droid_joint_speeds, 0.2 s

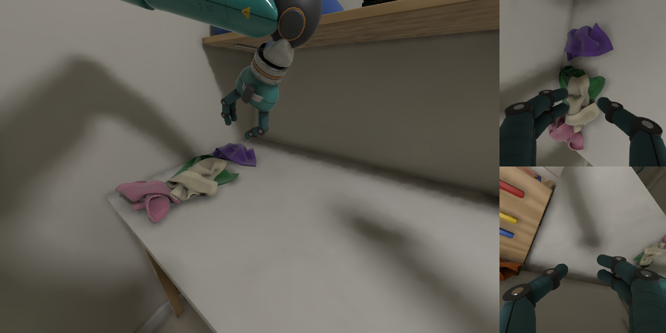R joints 62 75 -27 112 98 -88 -70, 450 -237 1088, 24 35 -91, -54 82 17, 40, tips 0 -29 145, 12 28 147, -12 28 147. L joints 89 57 -85 100 -117 102 -24, 514 307 956, 23 59 -78, 13 -81 -57, 40, tips 0 29 146, 12 -28 146, -12 -28 146. Torso joints 484. Base. Head 34 29. Camera 183 51 1067, 72 50 -48, 57 -82 0

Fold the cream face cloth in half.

[-0.22, -0.04, 0.09, 0.00, 0.06, 0.16, -0.60, 0.68, 0.000, 0.000, 0.000, 0.000, 0.000, 0.000, 0.000, 0.000, 0.000, -0.09, -0.17, -0.14, -0.32, -0.05, 0.02, -0.10, 0.68, 0.000, 0.000, 0.000, 0.000, 0.000, 0.000, 0.000, 0.000, 0.000, 0.000, 0.000, 0.000, 0.00, 0.00, 0.00]
